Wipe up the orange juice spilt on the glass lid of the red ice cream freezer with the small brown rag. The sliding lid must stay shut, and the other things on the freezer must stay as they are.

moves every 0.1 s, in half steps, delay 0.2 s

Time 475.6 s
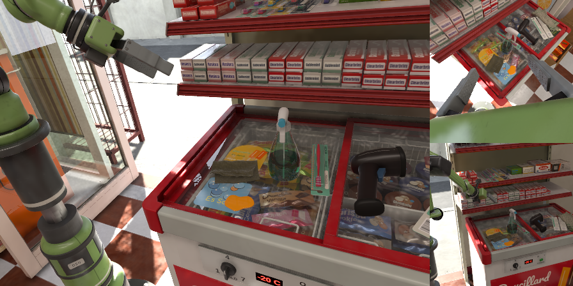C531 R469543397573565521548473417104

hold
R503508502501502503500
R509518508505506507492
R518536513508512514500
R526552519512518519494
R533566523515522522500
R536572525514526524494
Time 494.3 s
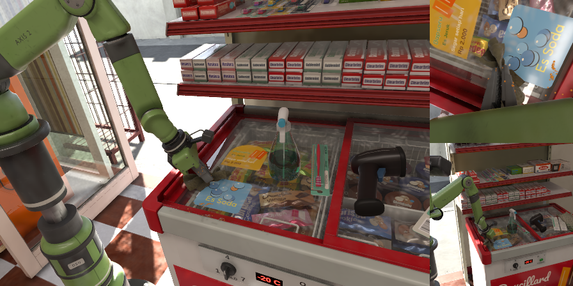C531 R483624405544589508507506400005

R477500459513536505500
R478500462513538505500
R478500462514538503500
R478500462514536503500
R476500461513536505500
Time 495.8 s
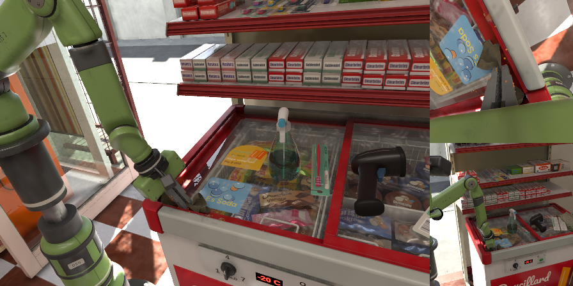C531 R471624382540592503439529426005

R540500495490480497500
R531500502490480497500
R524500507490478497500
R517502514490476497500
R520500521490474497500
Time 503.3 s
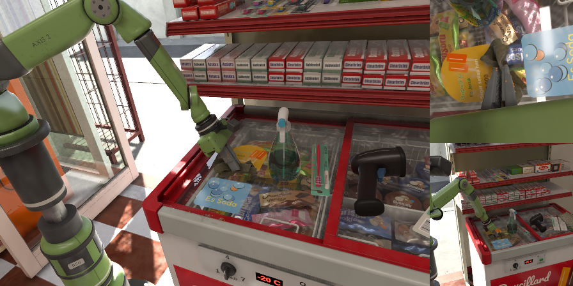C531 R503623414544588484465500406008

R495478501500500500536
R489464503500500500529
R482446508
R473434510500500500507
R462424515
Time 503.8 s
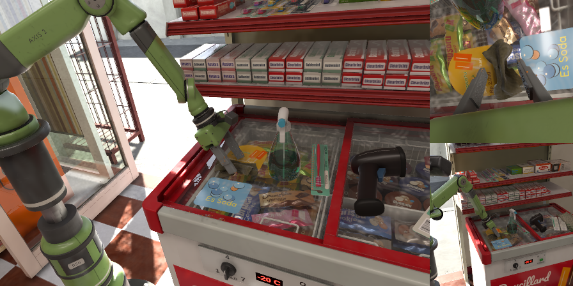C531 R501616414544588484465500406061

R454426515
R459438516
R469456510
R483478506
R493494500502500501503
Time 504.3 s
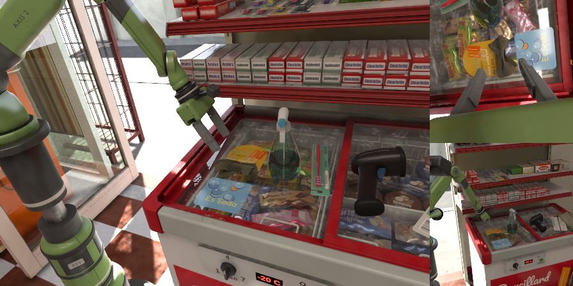C531 R492600418544588484466500406068

hold
R501500498500500500500
R500500500
hold
hold
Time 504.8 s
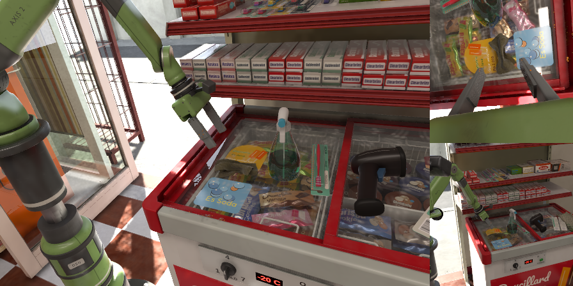C531 R491599418544588484466500406071

hold
hold
hold
hold
hold
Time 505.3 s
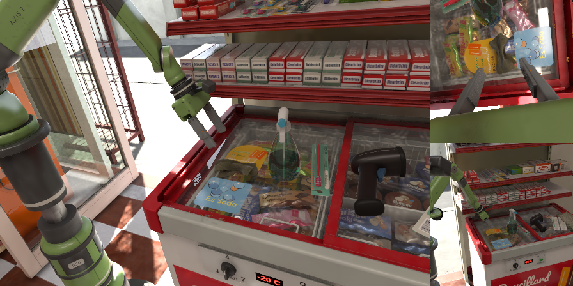C531 R491599418544588484466500406071

hold
hold
hold
hold
hold
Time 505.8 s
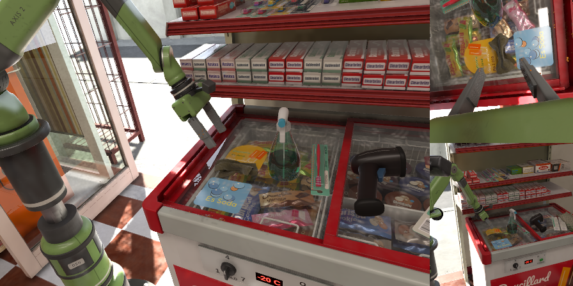C531 R491599418544588484466500406071

hold
hold
hold
hold
hold
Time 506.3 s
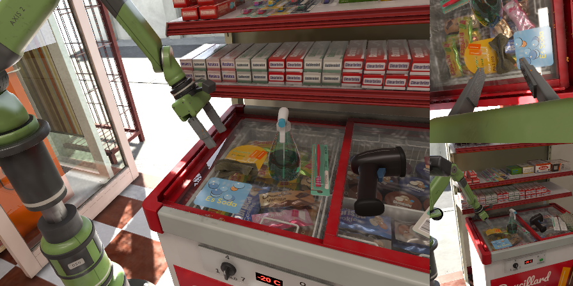C531 R491599418544588484466500406071

done
